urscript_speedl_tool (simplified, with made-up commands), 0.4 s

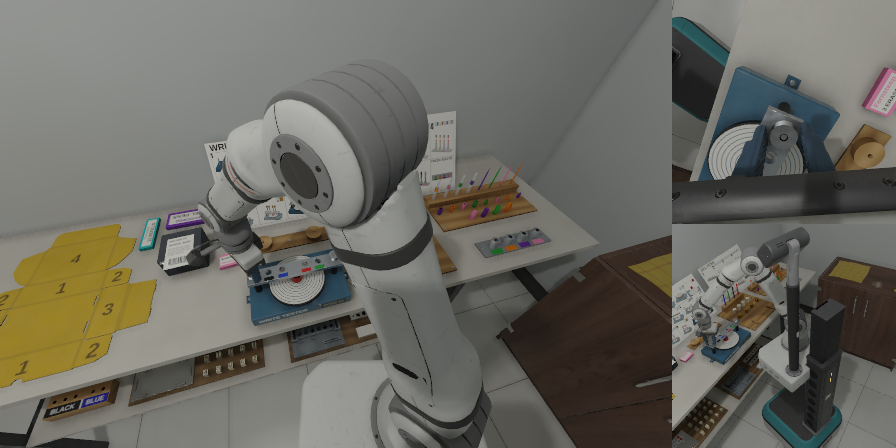R -214 567 353, 0 100 0, -71 0 70, 34. Base. Camera 1544, 0 74 68, 100 0 0

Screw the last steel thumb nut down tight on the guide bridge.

speedl(in_tool([-0.002, -0.002, 0.001, 0.00, 0.00, -2.19]), a=5)
rq_move(176)
set_base([0.000, 0.000, 0.000])
